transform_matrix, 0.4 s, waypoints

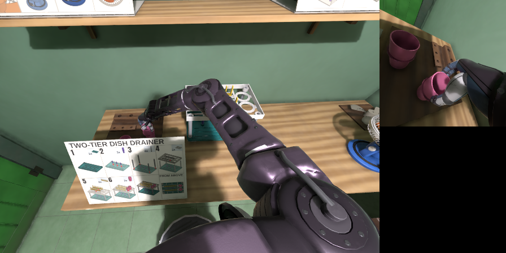R 624 -25 101, 0 0 -100, 87 50 0, 52, tips 13 6 104, 20 72 106, 5 71 105, -8 34 55, -18 33 50. Base. Camera 120 -34 677, 56 -27 -78, -43 -90 0
matrix: -0.498 0.867 -0.002 0.624 0.867 0.498 0.001 -0.025 0.002 -0.002 -1.000 0.101; gripper: 0.052; thumb: 0.013 0.006 0.104; index: 0.020 0.072 0.106; middle: 0.005 0.071 0.105; ring: -0.008 0.034 0.055; little: -0.018 0.033 0.050
base: 0.000 0.000 0.000

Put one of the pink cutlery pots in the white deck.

matrix: -0.498 0.867 -0.003 0.624 0.867 0.498 0.000 -0.027 0.002 -0.002 -1.000 0.113; gripper: 0.036; thumb: 0.014 0.022 0.103; index: 0.019 0.065 0.106; middle: 0.005 0.063 0.104; ring: -0.008 0.034 0.052; little: -0.017 0.034 0.047
